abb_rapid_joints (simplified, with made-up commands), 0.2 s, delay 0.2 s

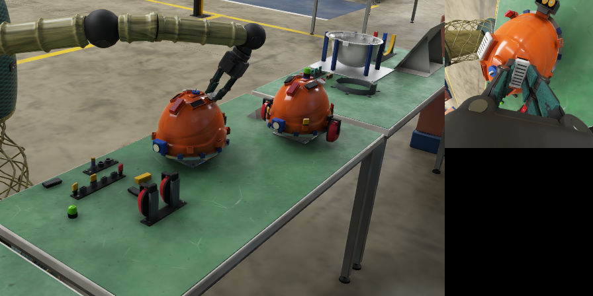R joints 103 4 48 29 -39 -112 -46, 936 -117 243, -49 0 -87, 79 -43 -44, 25. Torso joints 586. Base. Camera 950 -1878 875, 1 90 -43, 100 1 5
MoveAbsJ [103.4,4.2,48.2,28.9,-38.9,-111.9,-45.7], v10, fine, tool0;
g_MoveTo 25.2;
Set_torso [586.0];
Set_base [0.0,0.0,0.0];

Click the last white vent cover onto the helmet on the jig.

MoveAbsJ [103.9,5.2,48.2,31.8,-38.6,-110.2,-44.6], v60, fine, tool0;
g_MoveTo 0.4;
